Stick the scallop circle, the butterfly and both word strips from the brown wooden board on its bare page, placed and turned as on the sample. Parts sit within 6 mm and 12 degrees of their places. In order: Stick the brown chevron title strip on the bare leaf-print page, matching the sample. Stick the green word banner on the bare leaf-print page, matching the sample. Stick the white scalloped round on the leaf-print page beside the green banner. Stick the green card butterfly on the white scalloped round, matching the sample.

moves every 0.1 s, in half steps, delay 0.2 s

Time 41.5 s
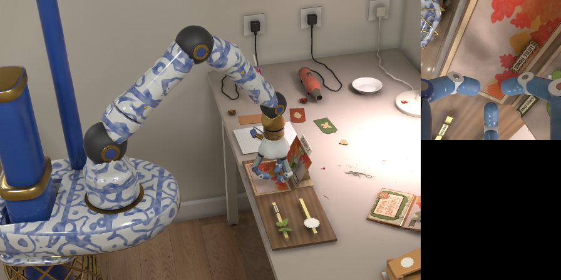C533 R532808668502600500599498514028t500478633i519511633m481511633e480687648

R497494404499498498500
R496494407
R497496423499500498500
R499498447499500498500
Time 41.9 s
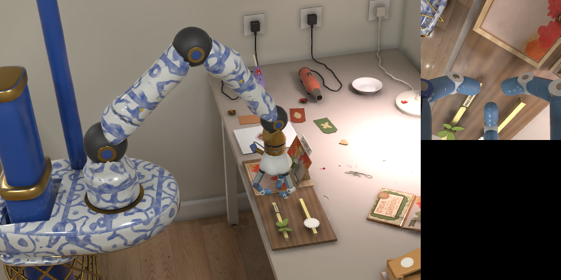C533 R532807648503600501599497516028t500478633i519511633m481511633e479682636

R498500473
R499500491
R500500500500500500500
hold
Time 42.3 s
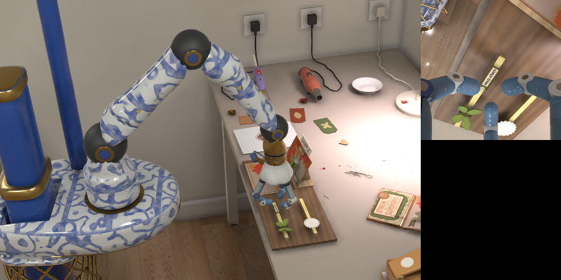C533 R531807638504600500599496516028t500478633i519511633m481511633e478681629

R500502500
R501516502500498500500
R500532504
R500530504
R500520500
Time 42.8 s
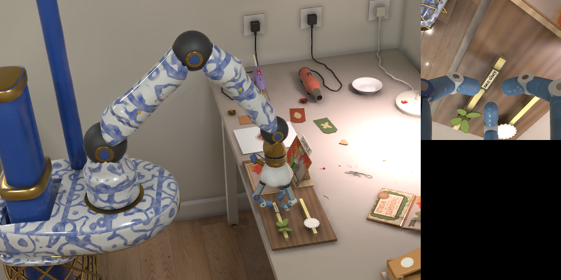C533 R532809638504600501599496517028t500478633i519511633m481511633e479682629

R500510500
hold
R500500500
hold
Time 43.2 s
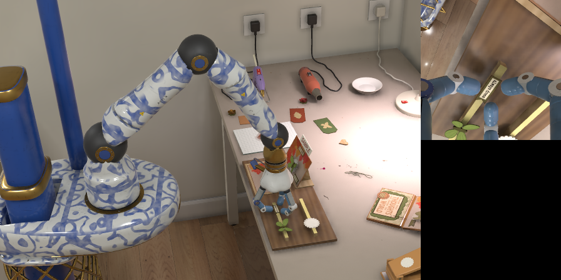C533 R532813638504600501599496517028t500478633i519511633m481511633e482685630

Rt500503500i497498500m503498500
Rt500506500i496497500m505497500
Ri496497500
Rt500504500i495497500m505497500
Rt500501500i499499500m501499500
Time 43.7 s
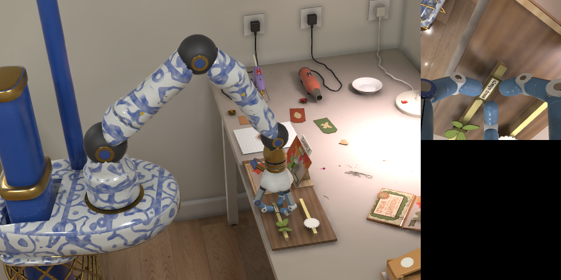C533 R532813638504600501599496517021t500481633i516509633m484509633e482685630

Rt500499500i499499499m501499499
Rt500501500i498499499m502499499
R500498500t500501499
R500494500
